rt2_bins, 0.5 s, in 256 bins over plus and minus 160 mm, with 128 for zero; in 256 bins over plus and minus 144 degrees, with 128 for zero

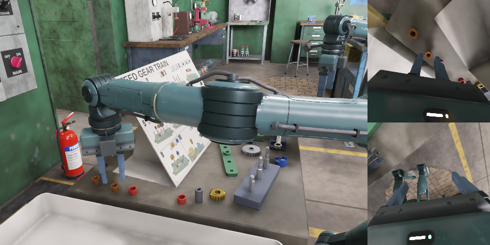R 288 -260 988, 0 0 -100, 0 -100 0, 110. L 576 434 902, -1 0 -100, -64 -77 0, 29. Base. Camera 93 777 1274, 57 -72 -39, -79 -61 -2

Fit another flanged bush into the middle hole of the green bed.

0 128 128 128 128 128 128 0 128 128 119 128 128 128 188 128 128 128
